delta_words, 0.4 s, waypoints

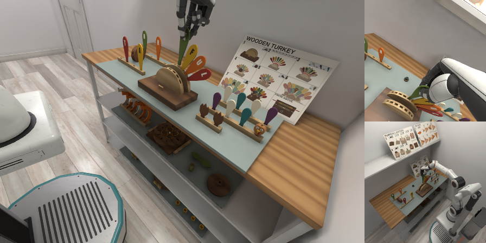R 30 152 711, -5 99 11, 65 -5 76, 1, tips 22 56 177, 31 78 178, 5 78 179, -14 57 94, -31 56 85. Base. Camera 1297, 8 65 76, 99 -12 0

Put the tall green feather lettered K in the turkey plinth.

R left 3 down 20 away 2 tipaway 0t500516495i499490496m501494497r500500500l500500500 B500500500
